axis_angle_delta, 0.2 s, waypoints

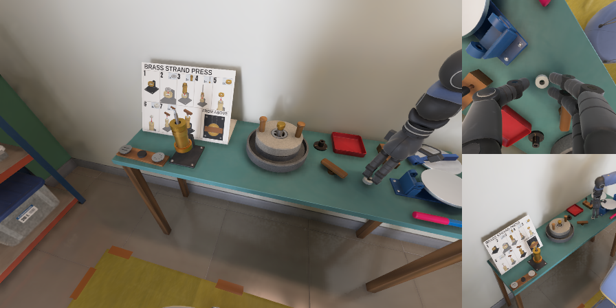R 672 -372 58, 1 1 -100, -69 72 0, 36, tips 0 -30 177, 15 28 178, -15 28 178. Camera 150 14 569, 68 17 -71, 24 -97 -1

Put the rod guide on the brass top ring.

position: 0.0 0.0 -0.3; rotation: -0.89 0.20 0.41 0.4; gripper: 3.6; thumb: 0.0 0.0 0.0; index: 0.0 -0.1 0.0; middle: 0.0 0.1 0.0
